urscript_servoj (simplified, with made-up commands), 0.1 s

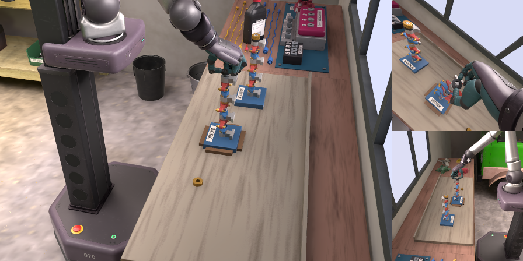R joints 50 25 21 110 46 37 -80, 483 -127 261, -5 20 -98, 96 27 0, 14, tips 17 26 106, 17 66 108, 7 44 67, -10 42 60, -22 41 55. Torso joints 705. Base. Camera 662 -1207 864, -19 78 -59, 97 24 0
servoj([0.8753, 0.4299, 0.3586, 1.9283, 0.8100, 0.6482, -1.3999])
rq_move(219)
set_thumb([0.017, 0.026, 0.106])
set_index([0.017, 0.066, 0.108])
set_middle([0.007, 0.044, 0.067])
set_ring([-0.010, 0.042, 0.060])
set_little([-0.022, 0.041, 0.055])
set_torso([0.705])
set_base([0.000, 0.000, 0.0000])

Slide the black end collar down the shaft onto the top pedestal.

servoj([0.8802, 0.4515, 0.3665, 1.9364, 0.8238, 0.6240, -1.4265])
rq_move(225)
set_index([0.018, 0.063, 0.107])
set_ring([-0.010, 0.041, 0.061])
set_little([-0.021, 0.040, 0.055])
